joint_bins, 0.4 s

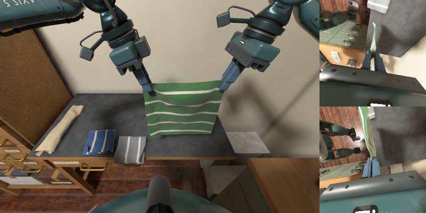R joints 90 47 -59 104 108 -107 -28, 419 -176 1182, -2 27 -96, 100 1 -1, 2. L joints 115 33 -93 102 -59 76 -21, 417 34 1181, 0 -37 -93, 100 0 0, 11. Torso joints 443. Base. Head 0 42. Camera 113 0 1378, 74 0 -67, 0 -100 0

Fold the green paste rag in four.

129 135 123 138 132 134 131 9 128 131 127 138 126 124 134 13 127 128 128 128 128 128
